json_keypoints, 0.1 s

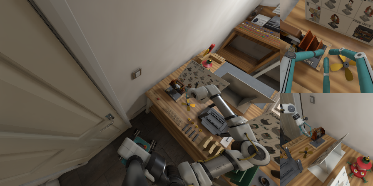R 724 -127 180, 51 8 -85, -30 -91 -27, 14, tips 0 -13 199, 11 7 199, -12 7 199. Base. Camera 105 28 997, 39 26 -88, 54 -84 0
{"arm": {"points": [662.1, -137.3, 282.1, 729.0, -111.7, 184.3, 718.8, -142.6, 175.1], "thumb": [0.0, -13.0, 199.3], "index": [11.5, 6.8, 199.4], "middle": [-11.8, 6.9, 199.2]}, "base": [0.0, 0.0, 0.000]}

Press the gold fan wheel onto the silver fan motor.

{"arm": {"points": [686.8, -179.3, 260.6, 726.2, -145.0, 149.6, 717.1, -194.6, 142.8], "thumb": [0.0, -23.8, 199.3], "index": [20.6, 11.8, 199.4], "middle": [-20.4, 11.9, 199.2]}, "base": [-0.1, 0.0, 0.000]}
